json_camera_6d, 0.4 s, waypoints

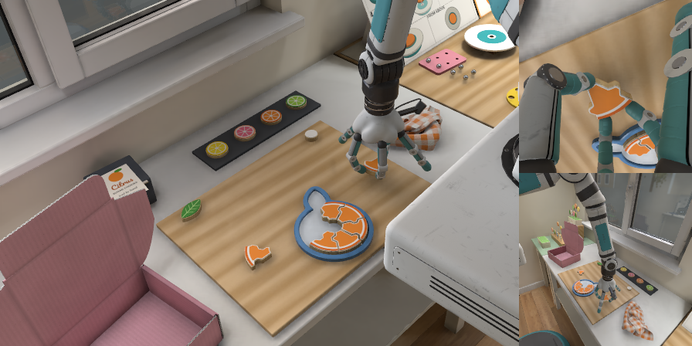R 259 -22 1291, 10 74 66, -56 59 -58, 51, tips 0 -33 146, 102 -33 139, 20 28 146, -20 28 146, -102 -33 138. Base. Camera 926, -10 -74 -66
{"arm": {"position": [0.259, -0.022, 1.291], "rotation": [0.822, 0.314, -0.474, -0.560, 0.591, -0.580], "gripper": 0.051, "thumb": [0.000, -0.033, 0.146], "index": [0.102, -0.033, 0.139], "middle": [0.020, 0.028, 0.146], "ring": [-0.020, 0.028, 0.146], "little": [-0.102, -0.033, 0.138]}, "base": [0.000, 0.000, 0.000]}

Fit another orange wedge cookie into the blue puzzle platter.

{"arm": {"position": [0.178, 0.035, 1.230], "rotation": [0.555, 0.511, -0.657, -0.826, 0.430, -0.364], "gripper": 0.037, "thumb": [0.000, -0.026, 0.143], "index": [0.094, -0.030, 0.143], "middle": [0.016, 0.023, 0.145], "ring": [-0.017, 0.023, 0.144], "little": [-0.093, -0.030, 0.144]}, "base": [0.000, -0.001, 0.000]}
